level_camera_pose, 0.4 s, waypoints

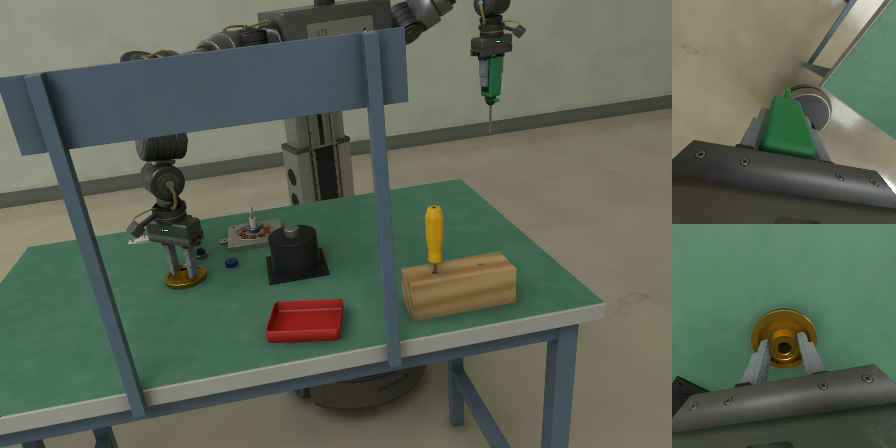R -387 551 1074, 0 100 0, -90 0 43, 37. L 405 321 1611, 0 100 0, -87 0 -50, 42. Base. Camera 575, -4 41 91, 99 10 0
R403638518500600500410500543037 L601580653500600500413500450042 B500500500

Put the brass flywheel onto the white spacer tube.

R409620527500600500410500543027 L601580653500600500413500450030
